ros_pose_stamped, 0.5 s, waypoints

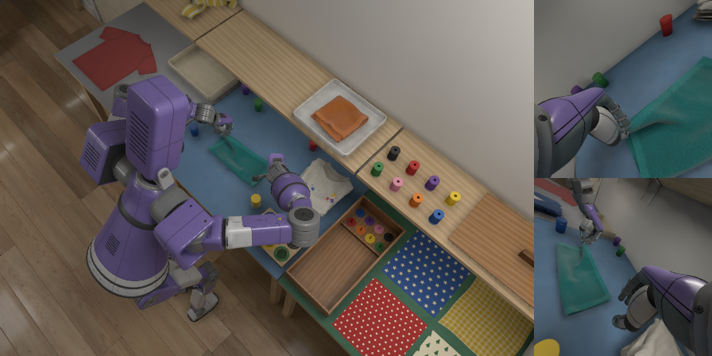R 504 -76 853, 5 6 -100, 71 71 7, 28, tips 15 25 124, 21 68 125, 4 69 125, -13 69 121. L 509 229 783, -14 1 -99, -99 0 14, 0, tips 15 -43 122, 22 -56 125, 4 -53 123, -12 -51 122. Base. Camera -102 -640 2353, 33 33 -88, 72 -70 1
right_pose: {position: {x: 0.5035, y: -0.0761, z: 0.8532}, orientation: {x: 0.382, y: 0.923, z: 0.035, w: 0.011}}
right_gripper: {position: 0.0284}
right_thumb: {thumb_x: 0.0150, thumb_y: 0.0251, thumb_z: 0.1245}
right_index: {index_x: 0.0210, index_y: 0.0684, index_z: 0.1252}
right_middle: {middle_x: 0.0041, middle_y: 0.0686, middle_z: 0.1253}
right_ring: {ring_x: -0.0127, ring_y: 0.0688, ring_z: 0.1214}
left_pose: {position: {x: 0.5095, y: 0.2285, z: 0.7832}, orientation: {x: 0.706, y: -0.705, z: -0.053, w: 0.048}}
left_gripper: {position: 0.0000}
left_thumb: {thumb_x: 0.0146, thumb_y: -0.0433, thumb_z: 0.1221}
left_index: {index_x: 0.0218, index_y: -0.0564, index_z: 0.1253}
left_middle: {middle_x: 0.0037, middle_y: -0.0530, middle_z: 0.1233}
left_ring: {ring_x: -0.0125, ring_y: -0.0512, ring_z: 0.1219}
base: {forward: 0.0000, left: 0.0000, turn_left: 0.000}

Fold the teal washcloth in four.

right_gripper: {position: 0.0285}
right_thumb: {thumb_x: 0.0150, thumb_y: 0.0252, thumb_z: 0.1245}
right_index: {index_x: 0.0210, index_y: 0.0690, index_z: 0.1252}
right_middle: {middle_x: 0.0041, middle_y: 0.0686, middle_z: 0.1252}
right_ring: {ring_x: -0.0126, ring_y: 0.0684, ring_z: 0.1215}
left_pose: {position: {x: 0.5127, y: 0.2360, z: 0.7672}, orientation: {x: 0.705, y: -0.705, z: -0.053, w: 0.049}}
left_thumb: {thumb_x: 0.0164, thumb_y: -0.0525, thumb_z: 0.1186}
left_index: {index_x: 0.0208, index_y: -0.0478, index_z: 0.1222}
left_middle: {middle_x: 0.0037, middle_y: -0.0527, middle_z: 0.1232}
left_ring: {ring_x: -0.0125, ring_y: -0.0511, ring_z: 0.1219}
base: {forward: -0.0001, left: 0.0002, turn_left: 0.000}
